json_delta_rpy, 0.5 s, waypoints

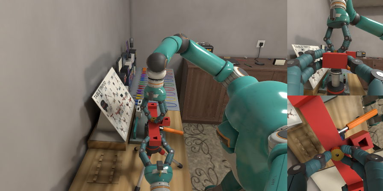R 459 -1 296, 2 2 -100, -94 34 -2, 15, tips 0 -15 144, 12 18 146, -12 18 146. L 446 126 279, 13 -94 33, -99 -14 -2, 35, tips 0 27 145, 12 -26 146, -12 -25 146. Base. Camera 453 655 747, 6 -88 -47, -100 -8 1

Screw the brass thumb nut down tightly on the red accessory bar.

{"right": {"position": {"x": -2.8, "y": -3.4, "z": 0.7}, "rotation": {"roll": 0.4, "pitch": 1.4, "yaw": -48.9}, "grip": 0.01, "thumb": {"thumb_x": 0.0, "thumb_y": 24.0, "thumb_z": -13.0}, "index": {"index_x": 0.0, "index_y": -22.0, "index_z": -9.0}, "middle": {"middle_x": 0.0, "middle_y": -21.0, "middle_z": -9.0}}, "left": {"position": {"x": 0.1, "y": 0.2, "z": 0.0}, "rotation": {"roll": -0.6, "pitch": -0.3, "yaw": -0.3}, "grip": 0.16, "thumb": {"thumb_x": 0.0, "thumb_y": -33.5, "thumb_z": -14.3}, "index": {"index_x": 0.0, "index_y": 29.3, "index_z": -10.8}, "middle": {"middle_x": 0.0, "middle_y": 29.5, "middle_z": -12.7}}, "base": {"forward": 0.0, "left": 0.4, "turn_left": 0.0}}
